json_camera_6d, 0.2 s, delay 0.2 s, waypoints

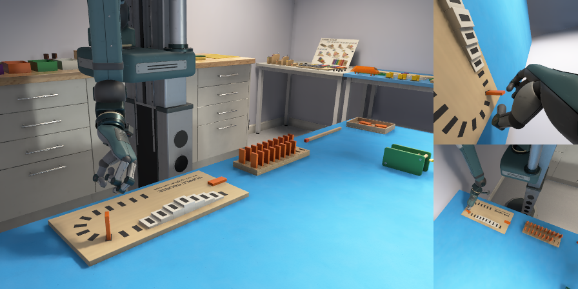R -230 99 779, -36 93 -12, 73 20 -65, 20, tips 17 22 106, 17 71 107, 7 44 74. Base. Camera 433, 2 -95 -31
{"arm": {"position": [-0.230, 0.099, 0.779], "rotation": [0.580, 0.322, 0.749, 0.733, 0.195, -0.651], "gripper": 0.020, "thumb": [0.017, 0.022, 0.106], "index": [0.017, 0.071, 0.107], "middle": [0.007, 0.044, 0.074]}, "base": [0.000, 0.000, 0.000]}

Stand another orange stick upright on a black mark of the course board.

{"arm": {"position": [-0.230, 0.099, 0.779], "rotation": [0.579, 0.317, 0.751, 0.735, 0.196, -0.649], "gripper": 0.019, "thumb": [0.016, 0.022, 0.106], "index": [0.017, 0.071, 0.107], "middle": [0.006, 0.044, 0.073]}, "base": [-0.119, 0.000, 0.000]}
